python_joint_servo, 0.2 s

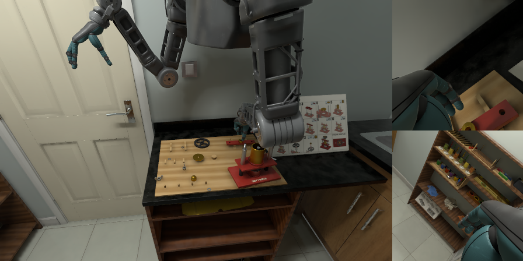R joints 10 11 -9 144 7 -115 16, 412 -206 1342, 0 0 -100, 100 0 0, 96, tips 15 -12 123, 21 106 124, 4 106 125, -13 107 122. L joints -10 11 -111 82 -20 -39 11, -217 -113 930, 0 0 -100, 30 95 0, 44, tips 15 -18 124, 24 -76 125, 6 -77 126, -10 -40 66. Torso joints 684. Base. Camera 295 580 1465, -29 -81 -51, -94 35 -2
right.servo_j([0.170, 0.199, -0.153, 2.510, 0.115, -2.006, 0.277])
right.gripper.move(0.096)
right.move_thumb(0.015, -0.012, 0.123)
right.move_index(0.021, 0.106, 0.124)
right.move_middle(0.004, 0.106, 0.125)
right.move_ring(-0.013, 0.107, 0.122)
left.servo_j([-0.171, 0.191, -1.939, 1.434, -0.349, -0.687, 0.186])
left.gripper.move(0.044)
left.move_thumb(0.015, -0.018, 0.124)
left.move_index(0.024, -0.076, 0.125)
left.move_middle(0.006, -0.077, 0.126)
left.move_ring(-0.010, -0.040, 0.066)
torso.move(0.684)
base.move(0.000, 0.000, 0.000)

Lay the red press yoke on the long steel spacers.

left.servo_j([-0.174, 0.183, -1.934, 1.403, -0.355, -0.664, 0.193])
left.move_thumb(0.015, -0.017, 0.124)
left.move_index(0.023, -0.077, 0.125)
